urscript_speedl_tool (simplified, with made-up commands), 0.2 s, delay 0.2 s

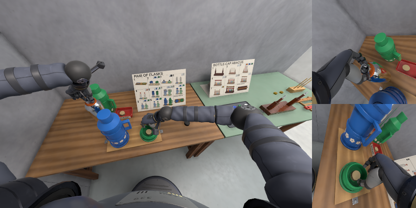R -51 616 327, 0 100 0, -93 0 36, 27, tips 15 17 124, 15 76 125, 6 44 74, -10 40 66, -21 39 60. L -346 389 370, 0 100 0, 89 0 -46, 33, tips 15 -23 124, 24 -69 125, 7 -74 127, -10 -43 56, -22 -42 51. Base. Camera 1482, 0 76 66, 100 0 0

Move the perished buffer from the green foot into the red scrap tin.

right: speedl(in_tool([0.003, 0.000, 0.037, 0.00, 0.00, 0.00]), a=5)
right: rq_move(182)
right: set_thumb([0.000, 0.000, 0.000])
right: set_index([0.000, 0.000, 0.000])
right: set_middle([0.000, 0.000, 0.000])
right: set_ring([0.000, 0.000, 0.000])
right: set_little([0.000, 0.000, 0.000])
left: speedl(in_tool([0.000, 0.000, 0.000, 0.00, 0.00, 0.00]), a=5)
left: rq_move(207)
left: set_thumb([0.000, 0.000, 0.000])
left: set_index([0.000, 0.000, 0.000])
left: set_middle([0.000, 0.000, 0.000])
left: set_ring([0.000, 0.000, 0.000])
left: set_little([0.000, 0.000, 0.000])
set_base([0.000, 0.000, 0.00])
